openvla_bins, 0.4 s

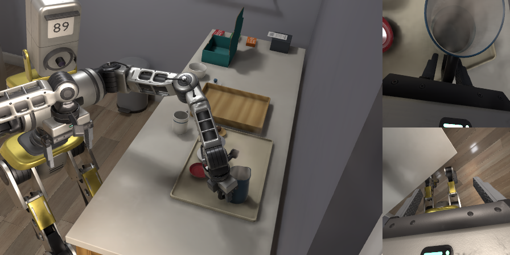R -330 69 1090, -10 80 59, -68 38 -63, 110. L 110 224 1343, 17 65 74, 62 52 -59, 35. Base. Camera 1005, 10 -80 -59

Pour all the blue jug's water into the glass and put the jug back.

128 128 128 128 128 128 255 128 130 129 128 128 128 81 128 128 128
